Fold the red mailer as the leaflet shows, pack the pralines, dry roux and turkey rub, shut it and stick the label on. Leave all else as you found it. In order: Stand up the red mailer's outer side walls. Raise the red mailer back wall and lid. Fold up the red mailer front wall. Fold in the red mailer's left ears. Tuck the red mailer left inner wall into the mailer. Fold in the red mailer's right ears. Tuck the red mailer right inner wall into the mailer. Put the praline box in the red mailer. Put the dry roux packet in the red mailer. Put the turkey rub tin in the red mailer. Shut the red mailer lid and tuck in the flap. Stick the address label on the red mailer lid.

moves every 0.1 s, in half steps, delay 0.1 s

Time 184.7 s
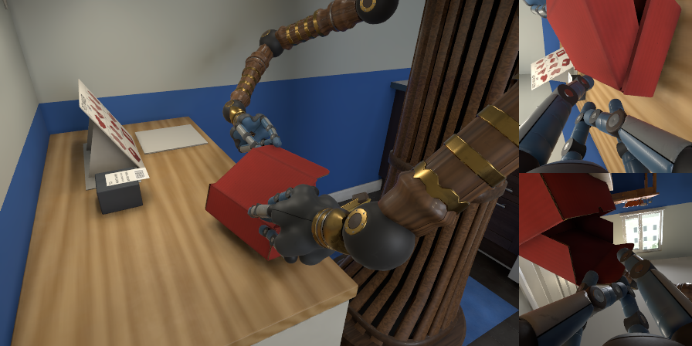C527 R506590458539513409559420514000t500529659i532505690m498538691r472497688e515533610 L509594384459548577585552513000t500471659i532495689m499462691r475497688e605479334

R516478504526510442500m507476493r490516501 L473506504505508491500m500504499e460546515
R512478502528510438500m507477493r491516501 L475506505505506491500e453542520
R509478500526510437500t500501499r492514501 L477506508505506491500e455542521
R505480498526508437500m507478493r493511501 L481506510503508490500e455546521
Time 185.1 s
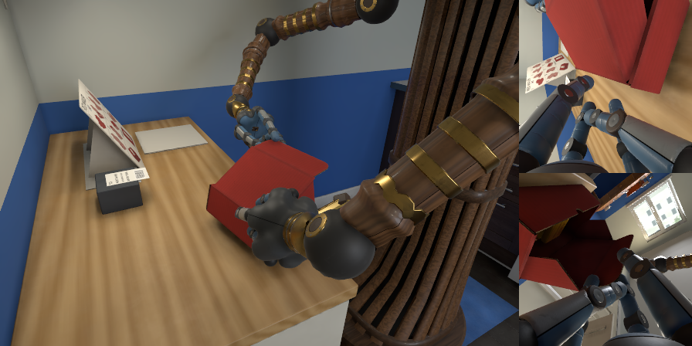C527 R509586459538514409516402492000t500528660i532505690m499535690r466506690e510521610 L502595384468548582589544509000t500471659i532495689m499463691r475497688e598485337

R505478496526508437500t500501499m507478492r495508500 L485506512505508491500e461542522
R502480496525508436500t500500499r498507499 L489506512505506491500m500502500e461540522
R499480497523508440500t500500499 L491506518503504495500e474540516
R494486499522508446500t500499500m504480492r498505500 L491508522e485544508
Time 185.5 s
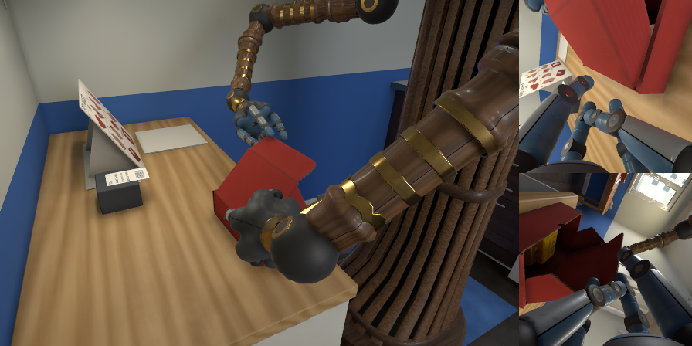C527 R509581459538514409466410472000t500527661i532505690m501531689r463511690e504509606 L498597387476547585593537505000t500471659i532495689m499463690r475497688e592491340

R484490517516506461500t500504495m503483493r499504500 L490508527m500505499e490540506
R475496548507502483500t500501498m500497498r501501500 L489510530
R481492562502496505500t500500499m499503500r502498500 L487508534e489544508
R504480556500488525500t500501499m499506500r506490500 L488510536e495550506
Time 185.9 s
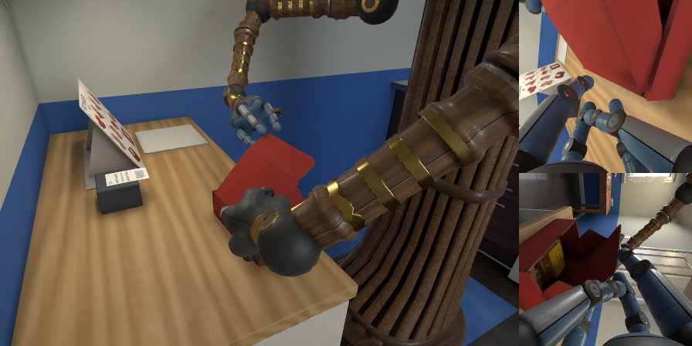C527 R505578463538514409441428464000t500527660i532505690m501529687r461515690e503500604 L495598392477547585593536505000t500471659i532495689m499463691r475497688e592496340

R535466545500484538500t500499500r506490499 L492512532e489550508
R560450545499482545500t500499500r505492499 L492510532e488548510
R566450537501478546500t500501500m500499500 L491508529e487542511
R558464519503472542500m500498501 L495508527t500498498m500503499e478528516
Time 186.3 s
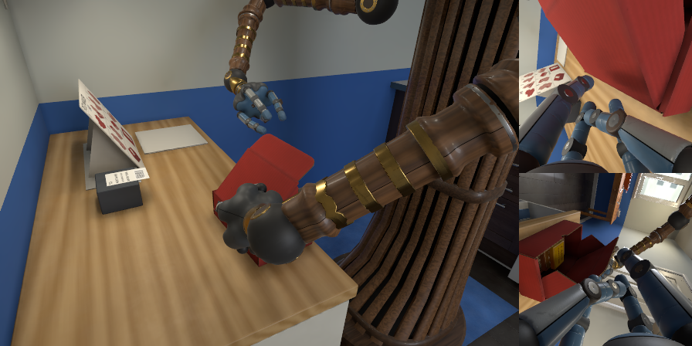C527 R511571475543524413464416459000t500526659i532505690m500535687r468505689e508485611 L492601400477547585593536505000t500471659i532495689m499463691r475497688e593504339

R550480490505466539500 L495510522e477518517
R551488459507462538500t500500501 L497510519e478520516
R550494436506460535500t500501500m500499500e442448388 L500510513t500499498m500501500
R545496424505460530500e442474388 L504510509
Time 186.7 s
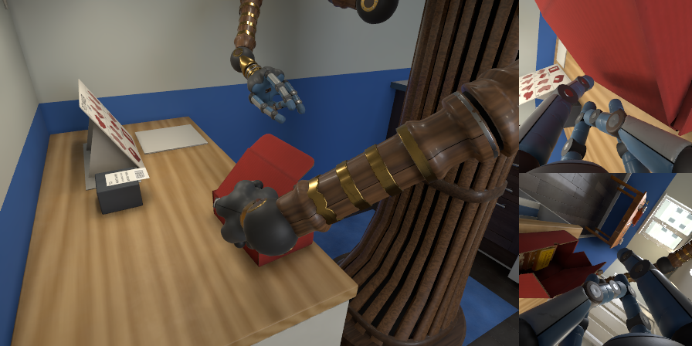C527 R523566474552541425502412453000t500527660i532505690m500534688r468503689e506467603 L490602405477547585593536505000t500471659i532495689m499464690r475497688e592506341

R534498418502462526500e443486377 L506506510m500501500
R525502409498464521500 L508506511499500502500t500501501
R517504398497464519500 L511506510t500500499m500502499r494500501
R509508394497464519500 L511508508499502502500t500499500r493501501
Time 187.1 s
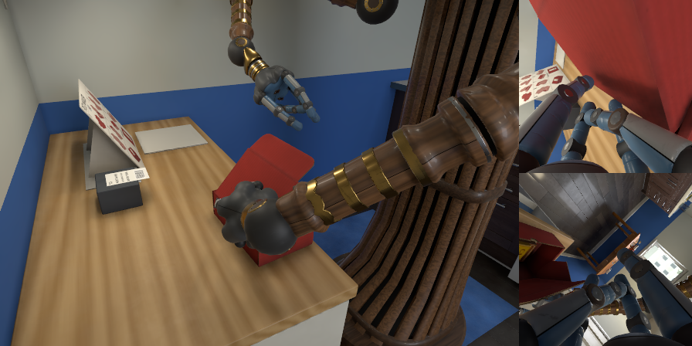C527 R530566456562553442533416457000t500528660i532505690m500534689r468503689e495462579 L491604407477547585593537505000t500472659i532495689m499463691r475496688e592507341

R506506415497474514500t500501499m500498500 L508506506r492501501
R505502460 L507502504m500501500r490502502
Lr489503502
Lr489504501
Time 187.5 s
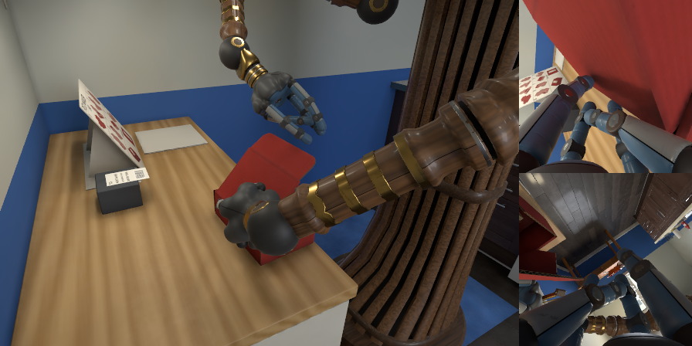C527 R531567439567558454548419466000t500528660i532505690m500534689r468503689e489462556 L492605408477547585593537504000t500472659i532495689m499463690r476494688e592507340

Lt500499499m500502500r489504501
R500502500500500500500 Lr490504500
Lr492504500
L500502500m500503500r499503498
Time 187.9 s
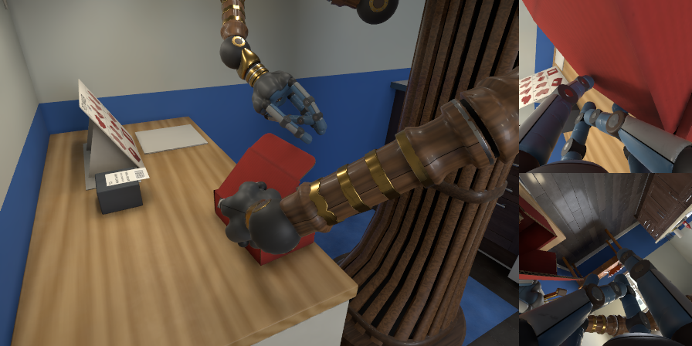C527 R531567440567558454548419466000t500528660i532505690m500534689r468503689e490462556 L492605409477547585593537504000t500472659i532495689m499463690r465497689e593507340

R504500502 Lm500504499r503500500
Lm500505499r507498500
Lt500499499m500506499
Lm500504499
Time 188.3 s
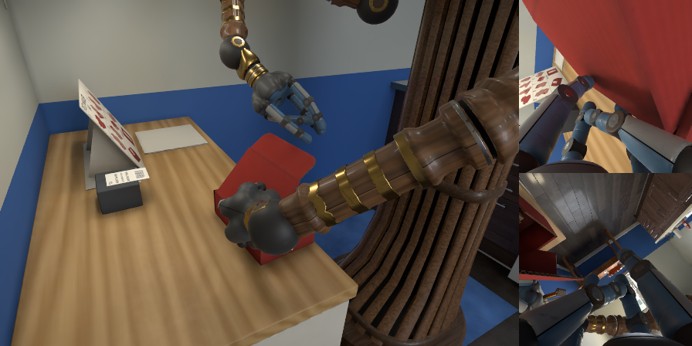C527 R531567440567558454548419466000t500528660i532505690m500534689r468503689e490462556 L492605409477547585593537504000t500472660i532495689m499464690r465498689e592507340

R502504501 Lm500505499r502499500
R497516501499496502500 L507502495501496503500t500499499r503499500
R492528498499492502500 L512502486499494506500m500503499r502500500
R495534497502492501500 L512500486499494506500r499500500
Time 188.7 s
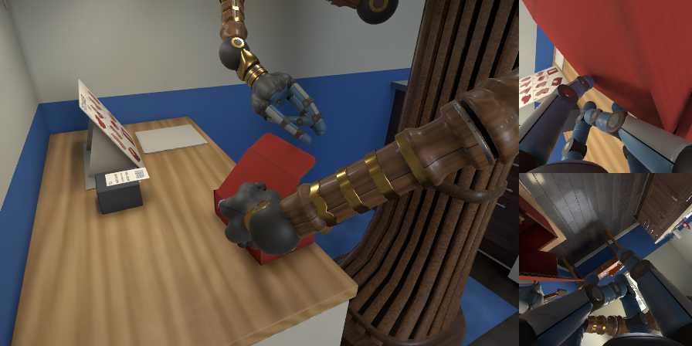C527 R531569440567559454549419467000t500528660i532505690m500534689r468503689e489463556 L492606408476547585592538505000t500472660i532495689m499464690r469496689e593508340

R500534500502492501500 L509500491497494505500t500500499
R507532504501498503500 L507502499498496504500m500501500
R513532505503506504500 Lt500499499
R517532507504510505500r496497501 L504500502
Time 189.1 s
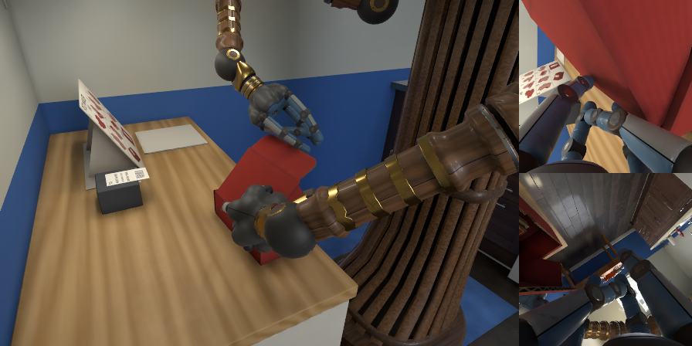C527 R530575440569559458551419469000t500528660i532505690m500534689r471506689e487468552 L493606406471547583591542508000t500472659i532495689m499464690r468496689e598508337

R517532507504512505500r494495502 L504500502499500502500m500502500
R513532505504512505500r494495502 L505502503499502502500m500503499r502501500
R510534503503514506500r493494502 L505502503501502503500t500498499m500505499
R506534501505516507500r493493502 L505502503r502502500
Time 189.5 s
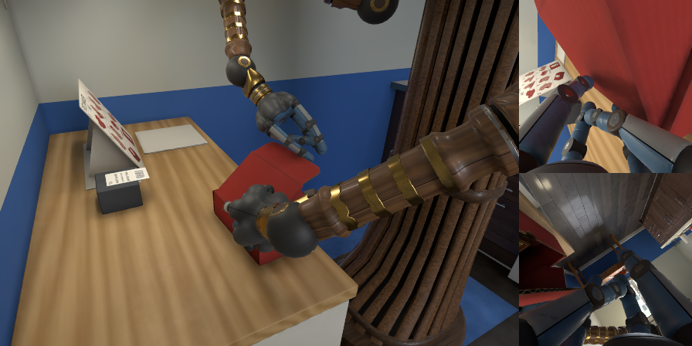C527 R534582441563562454550422463000t500528660i532505690m500534689r472507689e487469553 L494606406471547583590543508000t500472660i532495689m499463691r467495689e598508337

R507534499506516506500r493492502 L505502503499502502500t500499499m500503500
R504536497506516506500r492491502 L505502503499502502500r502504500
R500536496504518505500r492491502 L504502505499502502500m500504499r503505500
R498534495504522505500r490491502 L506502506499502502500t500502501m500504499
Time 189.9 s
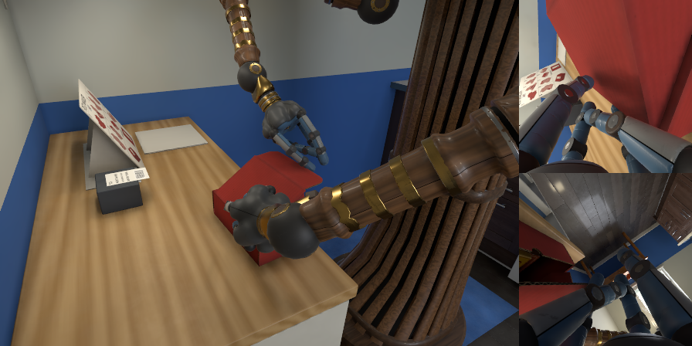C527 R535589441556566450549425455000t500528660i532505690m500534689r476506688e487470551 L494606406470547583589544507000t500472660i532495689m499462691r466493690e599508337

R499534493504522505500r487492503 L506502506498502504500r501507500
R496532491504524505500r484491504 L506502506500504504500m500503499
R494532490503524504500r482492505 L506504506501504503500m500503499r502508499
R490532488503526504500r480494505 L507504504499504502500t500498499r502509500
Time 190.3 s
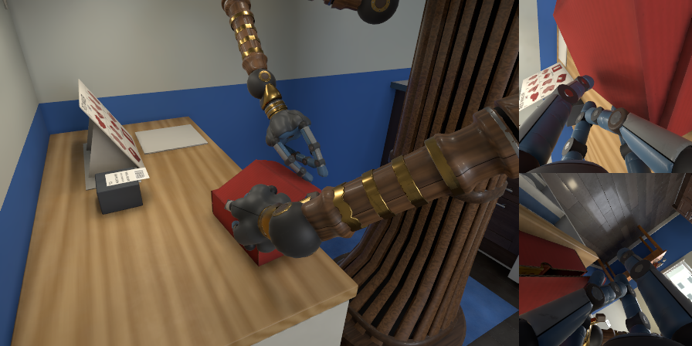C527 R535596439546569444543427446000t500528660i532505690m500534689r481502686e486472549 L495606406470547583588547505000t500474661i532495689m499464690r465493691e600508336

R490530485503526504500r478496505 L506504505498504504500r504510499
R490526485502528501500r477497505 L507504504498504504500t500499499r506511498
R490522485502530501500r480499504 L509504505500504504500r503511499
R488518485501530503500r482500503 L506504505500504504500t500499499m500502500r506511498
